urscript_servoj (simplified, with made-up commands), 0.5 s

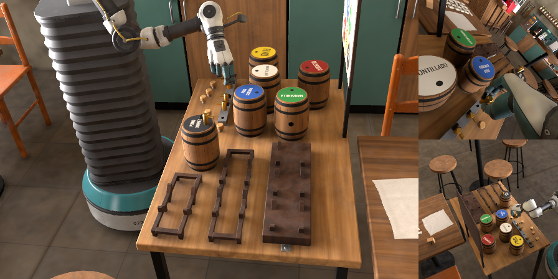R joints 19 17 84 -21 -95 76, 460 -456 150, 0 -2 -100, 11 -99 2, 9, tips 15 34 124, 24 59 125, 7 57 125, -10 43 56, -22 42 51. Torso joints 427. Base. Camera 345 -1784 918, 2 80 -60, 99 -10 -10
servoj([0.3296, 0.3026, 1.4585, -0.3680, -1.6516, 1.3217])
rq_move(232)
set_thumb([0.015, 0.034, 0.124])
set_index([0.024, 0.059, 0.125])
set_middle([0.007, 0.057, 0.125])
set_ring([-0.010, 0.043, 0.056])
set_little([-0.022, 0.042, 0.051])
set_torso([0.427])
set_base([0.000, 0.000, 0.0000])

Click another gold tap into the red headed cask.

servoj([0.6456, 0.2410, 1.1952, -0.4349, -1.6222, 1.1815])
rq_move(255)
set_thumb([0.015, 0.045, 0.121])
set_index([0.023, 0.054, 0.124])
set_middle([0.006, 0.051, 0.123])
set_ring([-0.010, 0.044, 0.056])
set_little([-0.021, 0.041, 0.051])
set_base([0.000, 0.000, -0.0001])
